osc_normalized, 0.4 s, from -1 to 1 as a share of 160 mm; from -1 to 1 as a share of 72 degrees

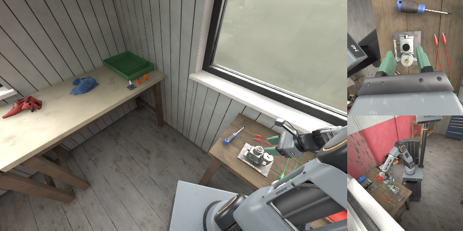R 377 -186 948, 23 44 -87, 91 -41 4, 50. Base. Head 12 49. Camera 16 182 1476, 64 14 -75, 21 -98 0

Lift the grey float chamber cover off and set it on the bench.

[-0.037, -0.065, -0.071, 0.039, 0.008, -0.065, -0.12, 0.000, 0.000, 0.000, 0.000, 0.000]
